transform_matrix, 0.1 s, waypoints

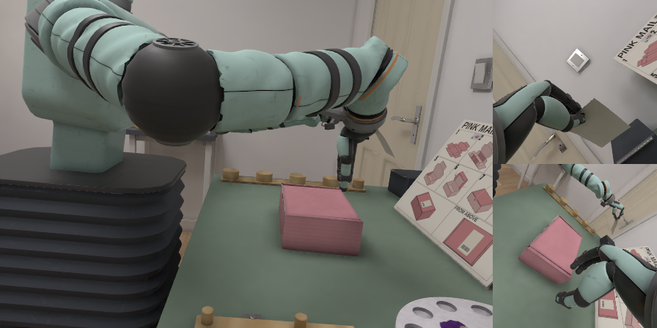R 493 -187 969, 1 2 -100, 22 97 2, 45, tips 13 10 104, 18 68 105, 4 68 105. L 707 342 1013, 79 6 -61, -61 -5 -79, 0, tips 13 -35 104, 17 -43 105, 4 -44 105. Base. Camera 324 -799 1117, 0 98 -21, 100 1 8
right matrix: -0.974 0.224 0.011 0.493 0.224 0.974 0.015 -0.187 -0.007 0.017 -1.000 0.969; gripper: 0.045; thumb: 0.013 0.010 0.104; index: 0.018 0.068 0.105; middle: 0.004 0.068 0.105
left matrix: 0.081 -0.608 0.790 0.707 -0.997 -0.055 0.061 0.342 0.006 -0.792 -0.610 1.013; gripper: 0.000; thumb: 0.013 -0.035 0.104; index: 0.017 -0.043 0.105; middle: 0.004 -0.044 0.105
base: 0.000 0.000 0.000

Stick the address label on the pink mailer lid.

right matrix: -0.972 0.235 0.005 0.495 0.235 0.972 0.011 -0.188 -0.002 0.012 -1.000 0.967; thumb: 0.013 0.011 0.104; index: 0.018 0.067 0.105
left matrix: 0.082 -0.604 0.793 0.709 -0.997 -0.055 0.061 0.341 0.007 -0.795 -0.606 1.010; thumb: 0.015 -0.046 0.099; index: 0.016 -0.034 0.101; middle: 0.004 -0.040 0.103
base: 0.001 0.000 0.000
